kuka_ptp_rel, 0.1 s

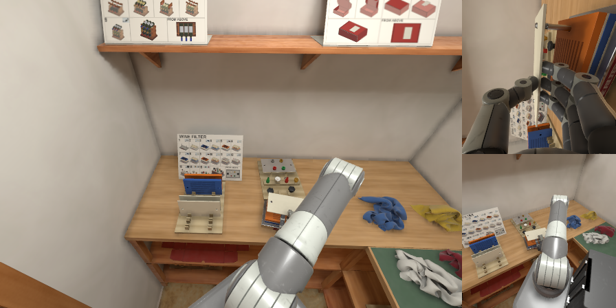R joints 77 76 -3 134 100 132 -62, 274 -422 998, 66 -72 -21, -15 15 -98, 0, tips 0 -12 175, 30 10 178, 0 10 178, -30 10 178. Torso joints 976. Base. Head -35 41. Camera 9 108 1853, 62 -43 -66, -57 -82 0

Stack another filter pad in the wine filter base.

PTP_REL {A1 -1.03, A2 -0.05, A3 -0.50, A4 -0.21, A5 2.64, A6 -2.40, A7 2.71}
